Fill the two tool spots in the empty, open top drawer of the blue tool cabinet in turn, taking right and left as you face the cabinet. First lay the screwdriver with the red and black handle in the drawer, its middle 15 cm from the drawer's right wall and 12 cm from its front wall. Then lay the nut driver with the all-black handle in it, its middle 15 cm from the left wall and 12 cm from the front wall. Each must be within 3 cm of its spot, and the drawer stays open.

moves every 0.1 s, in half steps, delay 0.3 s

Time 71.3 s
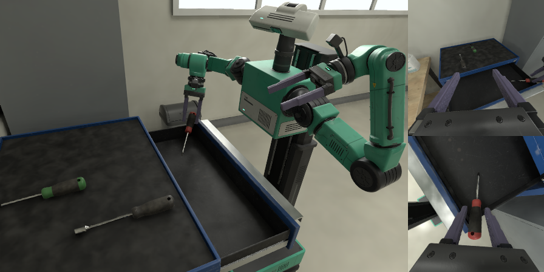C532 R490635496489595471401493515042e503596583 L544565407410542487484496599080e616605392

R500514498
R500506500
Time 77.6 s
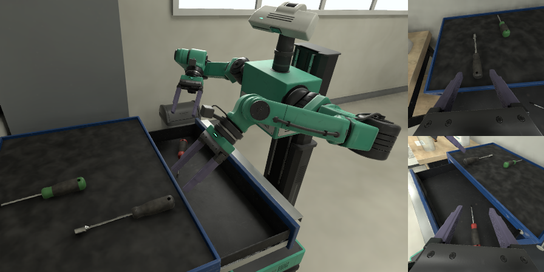C532 R484609464482560422403501523064e498603576 L488608376434568468456500590065e598575386

L496508500
hold
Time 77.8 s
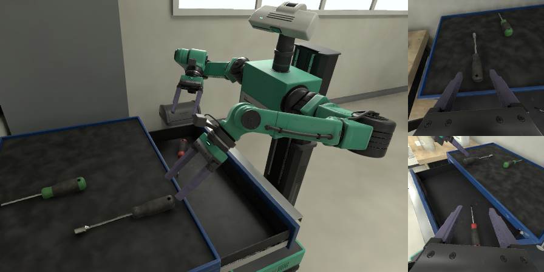C532 R484609464482560422403501523064e498603576 L484614374434568468457500590065e595574386

hold
hold
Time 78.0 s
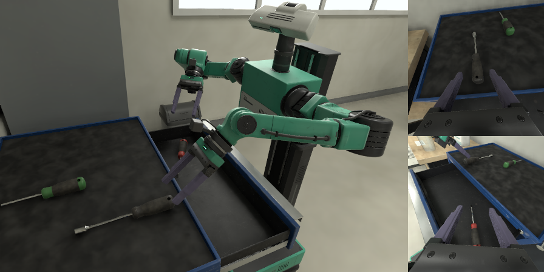C532 R484609464482560422403501523064e498603576 L483615374433567468456500590065e594574386

hold
L502496502
L504496502
L504496502
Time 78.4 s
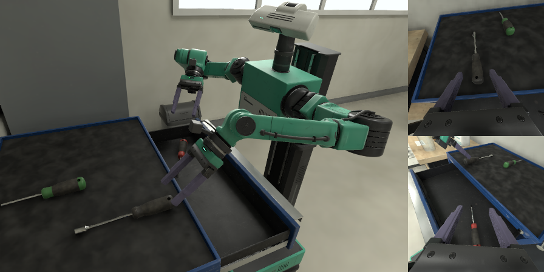C532 R484609464482560422403501523064e498603576 L482616374433567468457500590065e594574386

hold
hold
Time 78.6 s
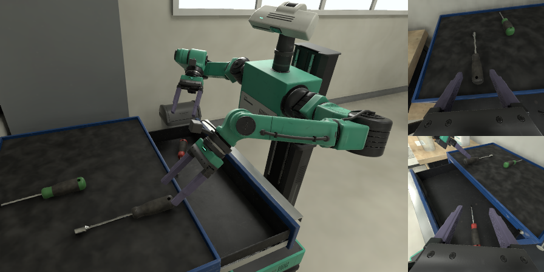C532 R484609464482560422403501523064e498603576 L482616374433567468457500590065e594574386

L490510497
L477520493
L469528490
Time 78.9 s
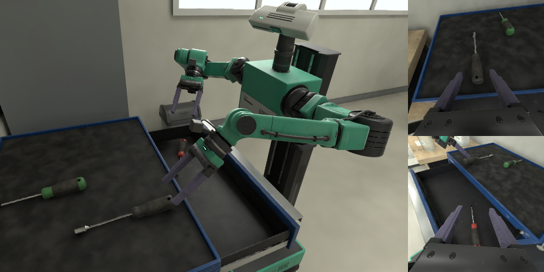C532 R484609464482560422403501523064e498603576 L482616374433567468457500590065e594574386

L467532488
L471528489
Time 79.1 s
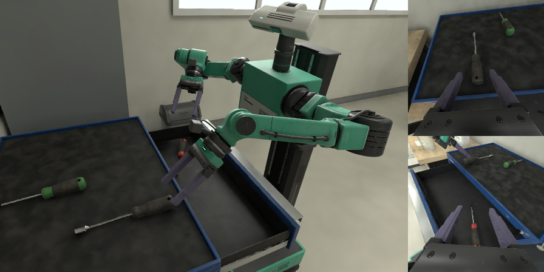C532 R484609464482560422403501523064e498603576 L482617373433567468457500590065e593573386

L477522491498498502500e467488506
Re500496502 L485516494e475488505
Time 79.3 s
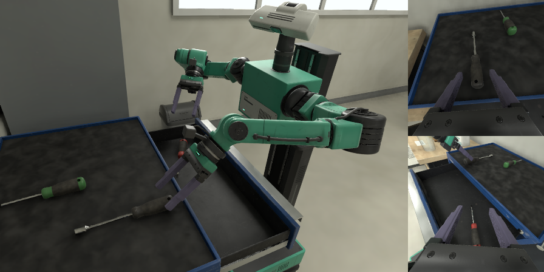C532 R484609464482560422403501523064e498603576 L478620372433567468457500590065e589572386

L488508497
L496504498
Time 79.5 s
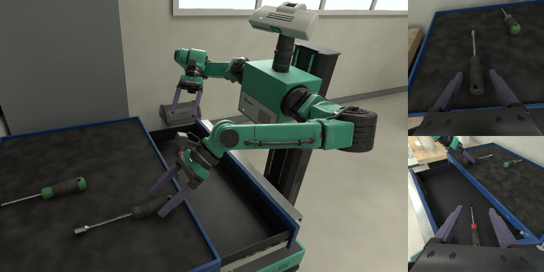C532 R484609464482560422403501523064e498603576 L474623371433567468457500590065e585571386

hold
L502498500
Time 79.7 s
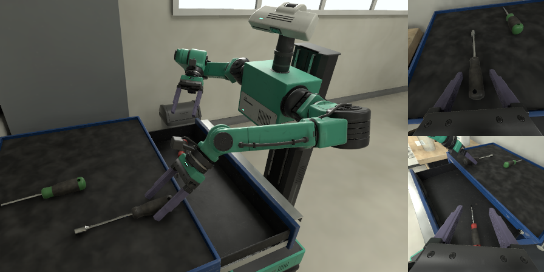C532 R484609464482560422403501523064e498603576 L472626370433567467456500590065e583570387

L502498502500500500460
L502498502500500500460
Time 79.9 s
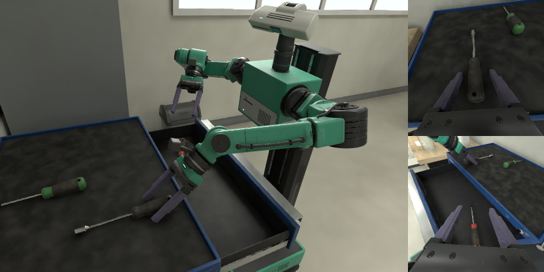C532 R484609464482560422403501523064e498602576 L471626369433567467456500590065e582570387

L502498502500500500460
L502498502500500500460
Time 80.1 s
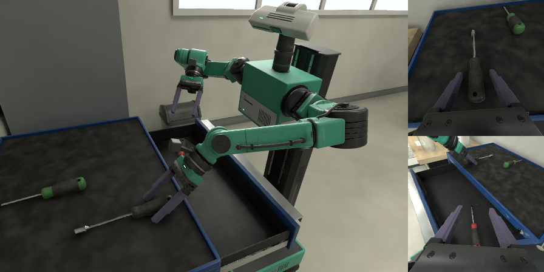C532 R484609464482560422403501523064e498602576 L471626369433567467456500590065e582570387

L502498502500500500467
hold
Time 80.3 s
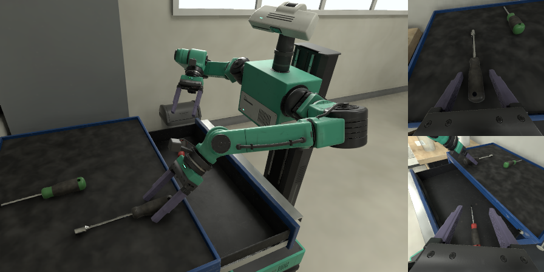C532 R484609464482560422403501523064e498603576 L471626369433567467456500590047e582570387

hold
hold
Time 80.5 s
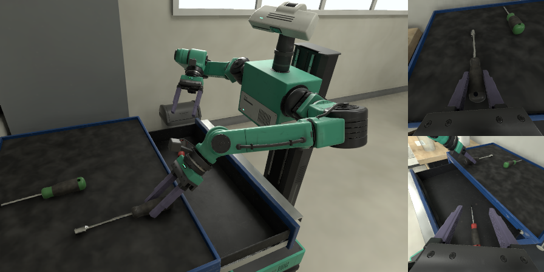C532 R484609464482560422403501523064e498603576 L471626369433567467456500590033e582570387

L506478501
L512458503500502500500
L525444509500512500500
L539440515500520500500
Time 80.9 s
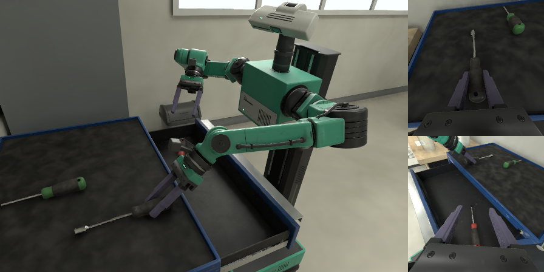C532 R484609464482560422403501523064e498603576 L471626369433567467456500590033e582570387

R504498502500500502500 L550448518500528498500
L558460519498534498500
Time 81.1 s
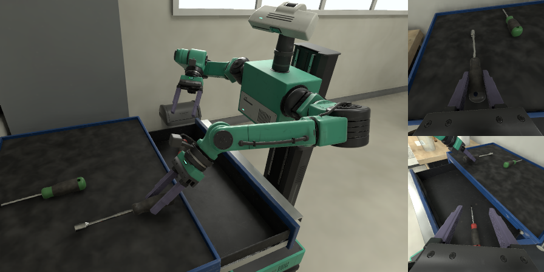C532 R484609464483560422403501523064e498603576 L472622370434567467456500590033e583569387

L562470519498534498500
L566478522500534496500
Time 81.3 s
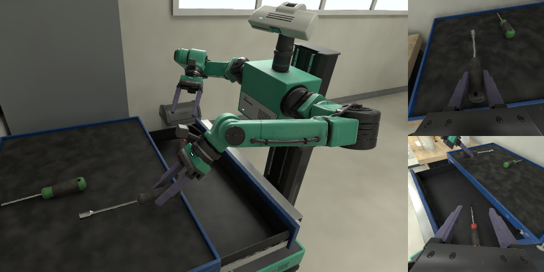C532 R484609464483560422403501522064e498602576 L476616371431567473463500593033e590571386

L568482524500536496500
L568486524498536496500
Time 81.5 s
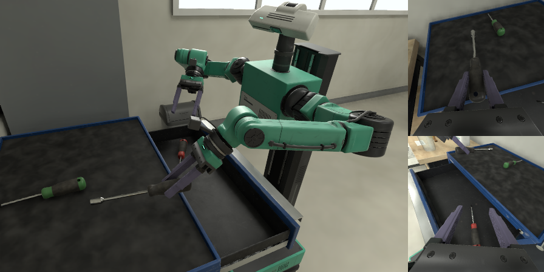C532 R484609464482560422403500522064e498602577 L483611373429568481476501597032e597575386

L570490522498534496500
L572496523500534496500
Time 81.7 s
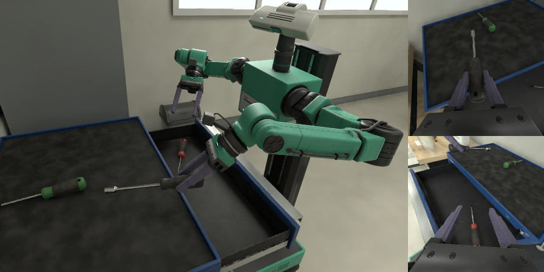C532 R484609464482560422403500522064e498602576 L490609375428569491488501599032e603581386

L572504525500534496500
L570512524500536496500
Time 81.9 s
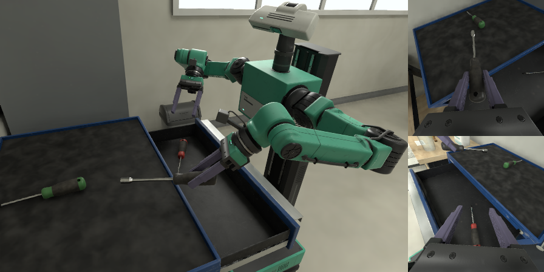C532 R484609464482560422403500522064e498602576 L495608377428570498499502600032e608586387

L566524522500536496500
L562534519500534496500e524528517
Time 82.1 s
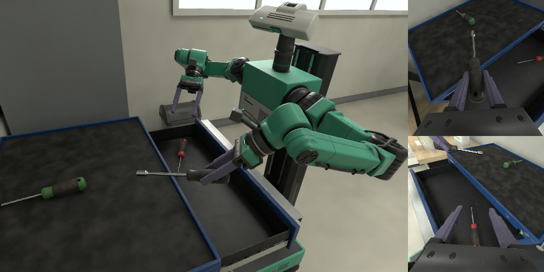C532 R484609464482560422403500522064e498602576 L505607380430571509515502599032e612592389

L554548516500534496500
L547562514498532496500
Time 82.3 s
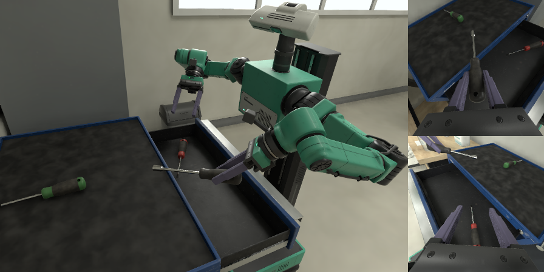C532 R484609464482560422403500522064e498602576 L513609382433572519529502596032e615597390

L535576508498522496500
L524584505500510498500
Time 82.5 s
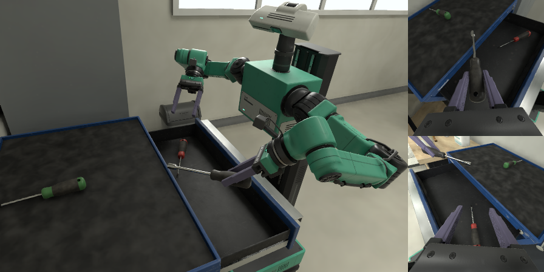C532 R484609464482560422403500522064e498602576 L518611384436572525538501592032e617600392

L514580504
L508570503
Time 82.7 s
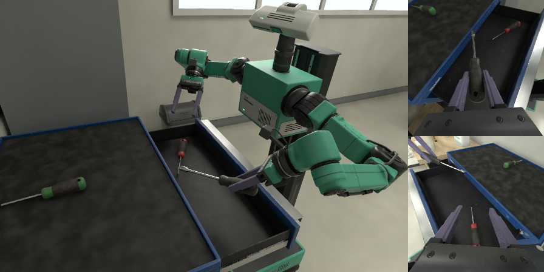C532 R484609464482560422403500522064e498603576 L524619386442573535552501585032e619603394

L502556500
L500544500
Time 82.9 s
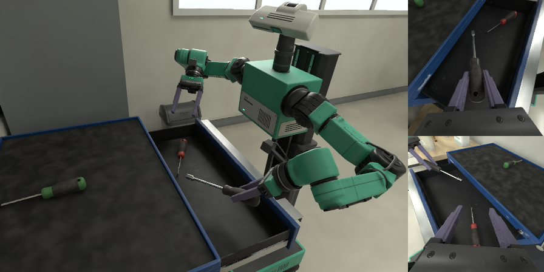C532 R484609464482560422403500522064e498603576 L527626386444574537556501583032e621607396

L500532500
L500520500
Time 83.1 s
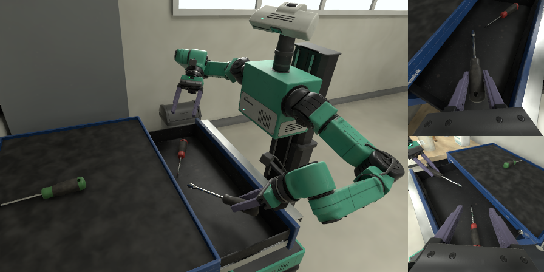C532 R484609464482560422403500522064e498603576 L528637386444574538556500583032e623609398

L500508502
hold
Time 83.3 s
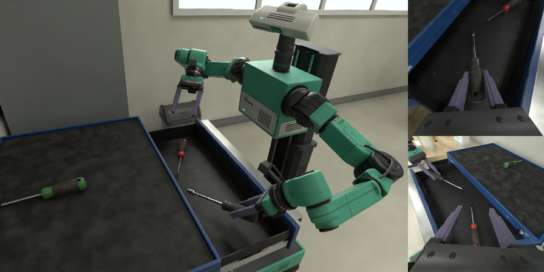C532 R484609464482560422403500523064e498603576 L528642386444574537556500583032e623610399

hold
L502510502
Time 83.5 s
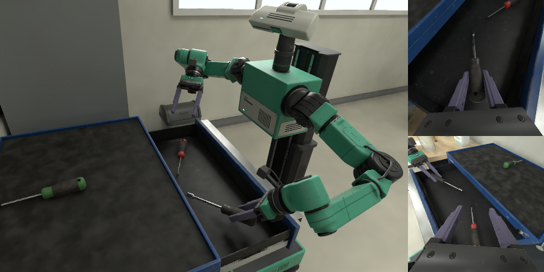C532 R484609464482560422403500523064e498603576 L527645386444574537556500583032e623611399

L502524502
L500528502500500500500e500496498
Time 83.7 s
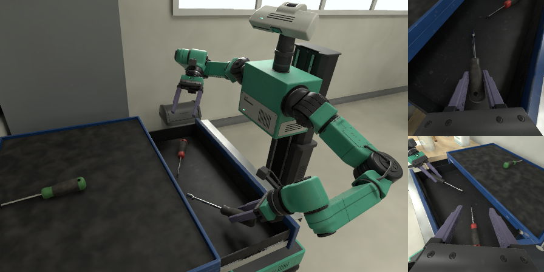C532 R484609464482560422403500523064e498603576 L527646386444574537556500583032e623611399

L500524502
L502518502
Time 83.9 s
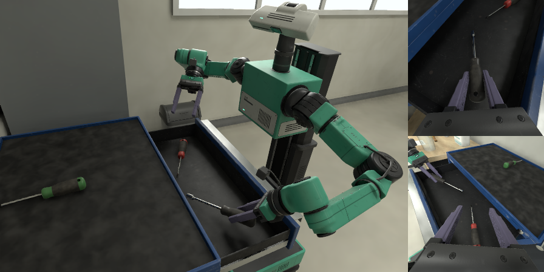C532 R484609464482560422403500523064e498603576 L527647386444574537556500583032e623611399

L502512502498500498531
L502508502
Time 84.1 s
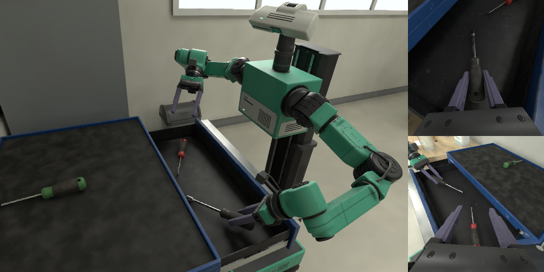C532 R484609464482560422403500523064e498603576 L527650386444574537556500583033e623611399

L502502502
hold
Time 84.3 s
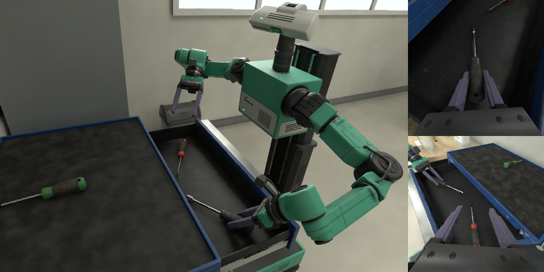C532 R484609464482560422403500523064e498603576 L527652386444574538556500583032e623611399

hold
hold
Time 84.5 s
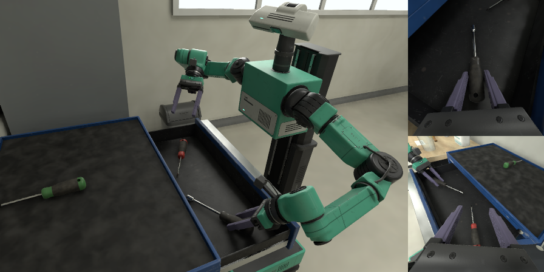C532 R484609464482560422403500523064e498603576 L527653386444574537556500583038e623611399

L502476502
L502452502
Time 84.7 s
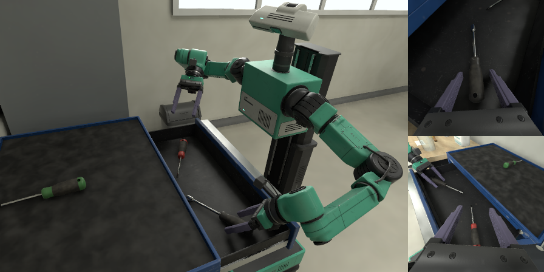C532 R484609464482560422403500523064e498603576 L527653386445574537556500583064e623611399

L502430502500500502500
L502412500502498504500
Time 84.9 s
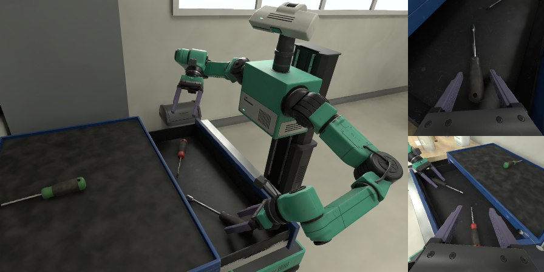C532 R484609464482560422403500523064e498603576 L527653386445575537556500583064e623611399

L502400500505492509500
L500398500509486513500
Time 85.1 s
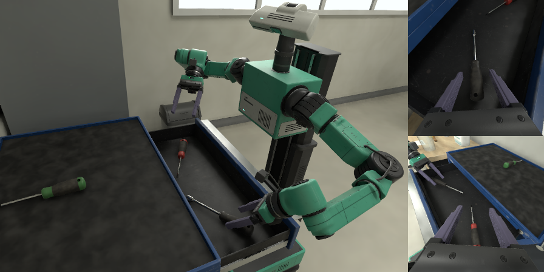C532 R484609464482560422403500523064e498603576 L527646386444575537556500583064e623610399

L502406498510486515500
L502416498510488515500
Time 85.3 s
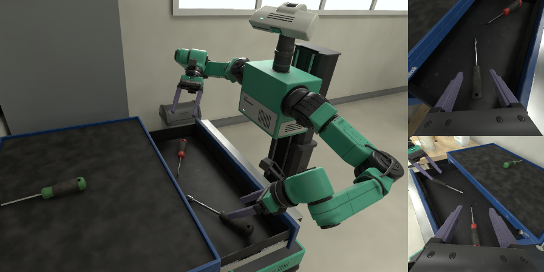C532 R484609464482560422403500522064e498603576 L527639386443574537555501583064e623610399

L502432498509490513500
L502446498505492509500e502494498
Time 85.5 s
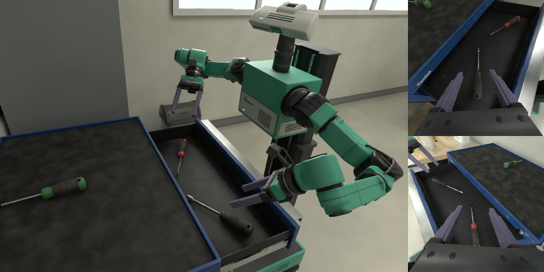C532 R484609464482560422403500522064e498603576 L527628386438570536550501586064e623610399

L502460500504496504500
L502472500502498502500
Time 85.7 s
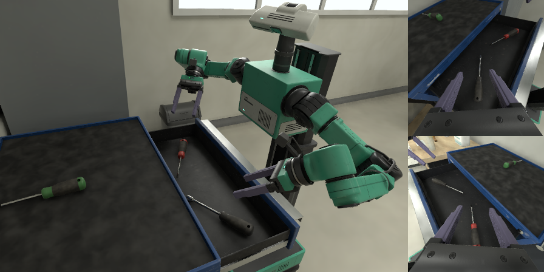C532 R484609464482560422403500522064e498603576 L528616385431563535545500589064e623611399

L502484500
hold
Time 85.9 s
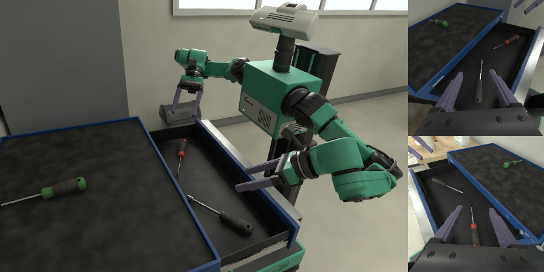C532 R484609464482560422403500522064e498603576 L528611385428561534543500590064e623611399

hold
hold
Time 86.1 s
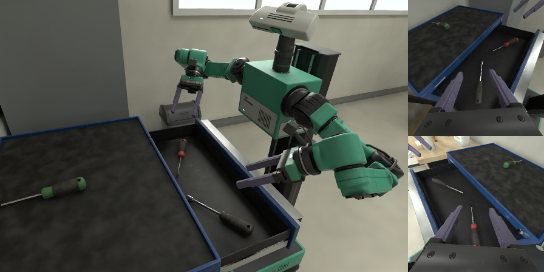C532 R484609464482560422403500523064e498603576 L528609384428560534542500591064e623610398

hold
hold
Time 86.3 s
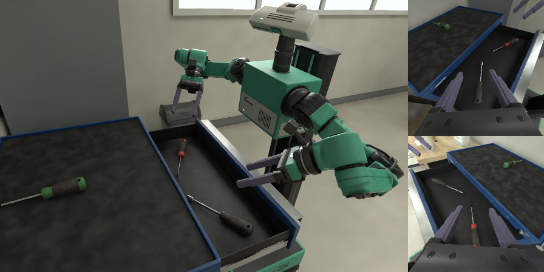C532 R484609464482560422403500523064e498603576 L528608384428560534542500591064e623610398

L502500502
hold
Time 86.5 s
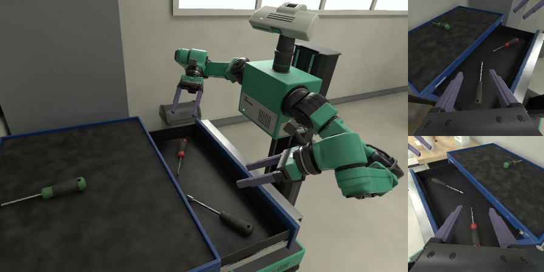C532 R484609464482560422403500523064e498603576 L528608384428560534542500591064e623610398

hold
hold
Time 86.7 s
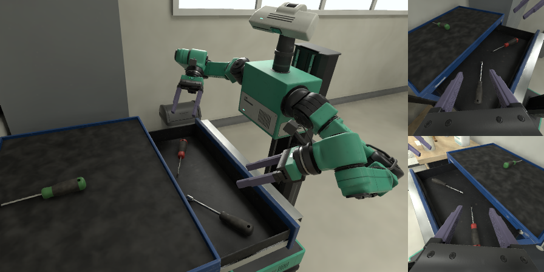C532 R484609464482560422403500523064e498603576 L528609384428560534542500591064e623610398

hold
hold
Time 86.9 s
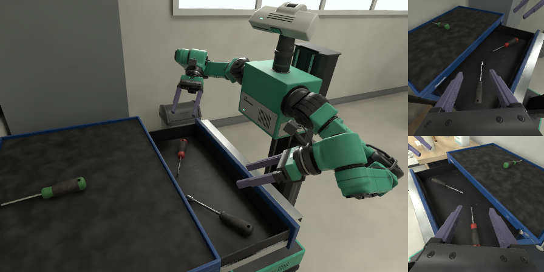C532 R484609464482560422403500523064e498603576 L528609384428560534542500591064e623610398

done
